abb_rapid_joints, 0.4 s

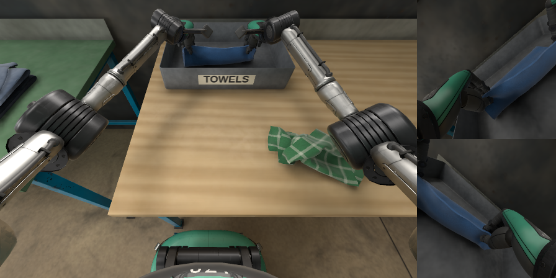R joints 72 16 -39 56 27 -45 16, 806 -153 78, 37 4 -93, 92 14 37, 0, tips 16 39 125, 22 54 127, 3 53 129, -12 47 121, -27 49 109. L joints 77 9 -49 51 22 -45 31, 806 70 80, 37 -5 -93, -92 12 -38, 1, tips 16 -37 125, 22 -53 127, 3 -52 128, -13 -47 122, -28 -49 109. Torso joints 180. Base. Head 0 45. Camera 168 0 410, 55 0 -84, 0 -100 0
T_ROB_R: MoveAbsJ [72.4,16.2,-38.8,55.6,26.9,-45.5,16.2], vmax, fine, tool0;
T_ROB_R: g_MoveTo 0.0;
T_ROB_R: Set_thumb [16.3,38.7,125.2];
T_ROB_R: Set_index [22.3,54.0,126.8];
T_ROB_R: Set_middle [2.7,53.0,128.6];
T_ROB_R: Set_ring [-12.3,47.0,121.5];
T_ROB_R: Set_little [-27.1,48.5,109.0];
T_ROB_L: MoveAbsJ [77.1,9.4,-48.9,51.2,21.6,-45.1,30.7], vmax, fine, tool0;
T_ROB_L: g_MoveTo 1.0;
T_ROB_L: Set_thumb [16.4,-36.5,124.8];
T_ROB_L: Set_index [22.2,-53.3,126.6];
T_ROB_L: Set_middle [2.8,-51.6,127.5];
T_ROB_L: Set_ring [-13.0,-47.0,122.0];
T_ROB_L: Set_little [-27.7,-49.1,109.3];
Set_torso [179.7];
Set_base [0.0,0.0,0.0];
Set_head [0.1,44.8];

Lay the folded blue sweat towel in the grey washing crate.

T_ROB_R: MoveAbsJ [73.5,15.7,-39.2,54.7,30.7,-55.1,14.1], vmax, fine, tool0;
T_ROB_R: Set_thumb [20.0,78.9,103.4];
T_ROB_R: Set_index [18.5,28.0,114.3];
T_ROB_R: Set_middle [5.3,35.7,119.2];
T_ROB_R: Set_ring [-12.3,46.9,121.4];
T_ROB_R: Set_little [-27.0,48.5,109.0];
T_ROB_L: MoveAbsJ [77.9,8.6,-48.5,50.4,27.4,-54.0,26.6], vmax, fine, tool0;
T_ROB_L: g_MoveTo 0.0;
T_ROB_L: Set_thumb [20.3,-74.9,104.6];
T_ROB_L: Set_index [18.3,-27.4,113.7];
T_ROB_L: Set_middle [5.2,-37.0,119.6];
T_ROB_L: Set_ring [-12.9,-46.5,121.8];
T_ROB_L: Set_little [-27.4,-49.7,109.3];
Set_base [0.2,0.0,0.0];
